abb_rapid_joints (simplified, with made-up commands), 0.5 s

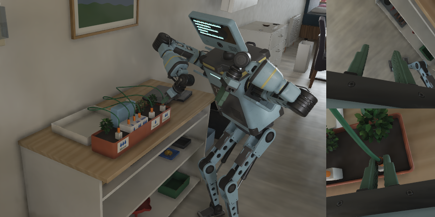R joints 144 17 -118 126 86 -98 161, 422 -167 143, 34 -54 -77, -85 -53 -1, 12. L joints 150 74 -83 120 -72 97 -153, 419 332 339, 34 -16 -93, -39 -92 1, 43. Torso joints 388. Base. Camera 1331 1457 905, -45 -80 -40, -88 47 5
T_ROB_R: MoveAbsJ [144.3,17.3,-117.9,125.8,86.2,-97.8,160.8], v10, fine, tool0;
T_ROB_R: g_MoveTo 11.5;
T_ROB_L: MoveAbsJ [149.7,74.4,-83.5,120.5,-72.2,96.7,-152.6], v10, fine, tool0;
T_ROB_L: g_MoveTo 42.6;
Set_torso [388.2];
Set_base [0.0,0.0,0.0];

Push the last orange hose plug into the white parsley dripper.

T_ROB_R: MoveAbsJ [143.2,17.3,-118.8,125.8,84.9,-97.2,161.3], v20, fine, tool0;
T_ROB_R: g_MoveTo 0.3;
T_ROB_L: MoveAbsJ [149.6,74.2,-83.5,120.3,-72.3,96.7,-152.6], v10, fine, tool0;
Set_base [0.0,0.1,0.0];
